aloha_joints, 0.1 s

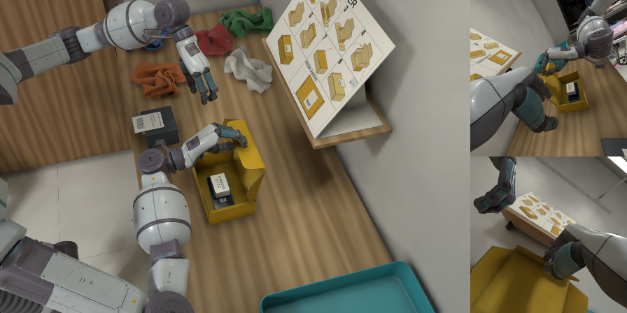R joints 87 33 -88 121 -37 -86 89, 736 30 217, 88 3 -48, 48 2 88, 0, tips 22 48 152, 32 67 155, 6 67 155. L joints 68 54 -25 110 94 -77 -30, 669 238 244, 7 -16 -98, -36 92 -18, 52, tips 21 -22 153, 30 -94 155, 6 -95 154. Torso joints 441. Base. Camera 501 -813 1239, 16 61 -78, 97 -26 0
[1.193, 0.939, -0.437, 1.917, 1.645, -1.347, -0.518, 0.44, 0.021, -0.022, 0.153, 0.030, -0.094, 0.155, 0.006, -0.095, 0.154, 1.515, 0.567, -1.527, 2.110, -0.648, -1.495, 1.562, 0.00, 0.022, 0.048, 0.152, 0.032, 0.067, 0.155, 0.006, 0.067, 0.155, 0.441, 0.000, 0.000, 0.000]

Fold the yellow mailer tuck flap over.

[1.194, 0.938, -0.438, 1.913, 1.645, -1.348, -0.520, 0.44, 0.022, -0.022, 0.153, 0.030, -0.094, 0.155, 0.006, -0.095, 0.154, 1.512, 0.564, -1.526, 2.102, -0.630, -1.494, 1.560, 0.00, 0.026, 0.078, 0.139, 0.029, 0.045, 0.145, 0.007, 0.054, 0.149, 0.441, 0.000, 0.000, 0.000]
